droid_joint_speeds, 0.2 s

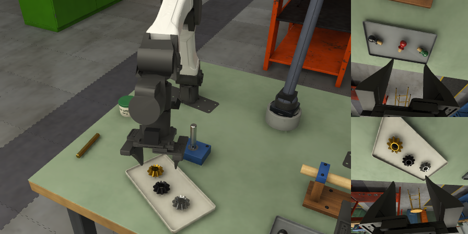R joints 24 25 79 60 89 -3, 436 -134 97, 26 13 -96, -45 89 0, 75. L joints -1 24 78 78 87 4, 398 293 111, 1 -4 -100, -8 100 -4, 75. Camera 880 230 648, -65 -47 -60, -58 82 -1

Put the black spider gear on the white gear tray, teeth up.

[0.00, -0.08, -0.27, 0.34, 0.00, 0.00, 0.01, 0.00, 0.00, 0.00, 0.00, 0.00, 0.00, 0.00]
